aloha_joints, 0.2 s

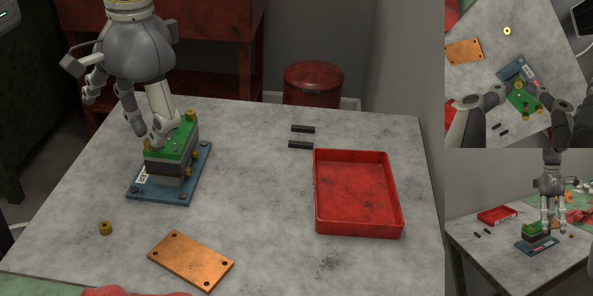R joints -45 35 -57 125 32 50 157, 487 -23 113, 0 0 -100, -84 54 0, 22, tips 0 -24 176, 30 125 157, 0 22 178, -30 124 157. Torso joints 770. Base. Camera 780 -533 512, -26 75 -60, 95 31 -3
[-0.792, 0.619, -0.988, 2.187, 0.561, 0.873, 2.743, 0.15, 0.000, -0.024, 0.176, 0.030, 0.125, 0.157, 0.000, 0.022, 0.178, -0.030, 0.124, 0.157, 0.770, 0.000, 0.000, 0.000]

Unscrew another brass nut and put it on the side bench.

[-0.777, 0.630, -0.973, 2.192, 0.589, 0.861, 2.719, 0.15, 0.000, -0.024, 0.176, 0.030, 0.124, 0.157, 0.000, 0.022, 0.178, -0.030, 0.125, 0.157, 0.770, 0.000, 0.000, 0.000]
